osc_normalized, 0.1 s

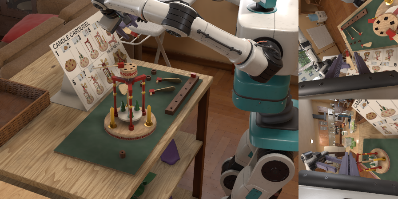R 578 -78 323, 29 92 -27, -18 -22 -96, 2. L 529 11 354, -16 -68 -72, 45 60 -66, 44. Base. Camera 119 1633 1109, 17 -83 -53, -98 -20 0

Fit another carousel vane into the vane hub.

[0.000, 0.000, 0.000, 0.000, 0.000, 0.000, 1.00, -0.004, -0.004, -0.002, 0.000, 0.000, 0.000, 0.32, 0.000, 0.000, 0.000]
